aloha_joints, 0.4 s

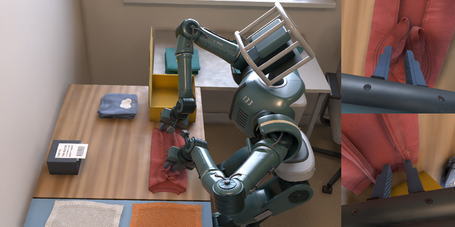R joints 119 8 -130 117 -97 69 20, 410 -90 31, 37 -29 -88, 92 -2 40, 24. L joints 104 55 -119 137 -124 52 -2, 389 130 39, 41 -32 -85, -90 2 -44, 23. Torso joints 257. Base. Camera 432 1168 1220, -3 -75 -66, -100 1 3
[1.820, 0.968, -2.076, 2.390, -2.162, 0.901, -0.035, 0.21, 2.077, 0.136, -2.261, 2.050, -1.699, 1.208, 0.350, 0.21, 0.257, 0.000, 0.000, 0.000]

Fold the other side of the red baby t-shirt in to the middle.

[1.947, 0.914, -2.050, 2.329, -1.800, 0.965, -0.160, 0.28, 2.113, 0.250, -2.194, 2.050, -1.545, 1.194, 0.151, 0.28, 0.257, 0.000, 0.000, 0.000]
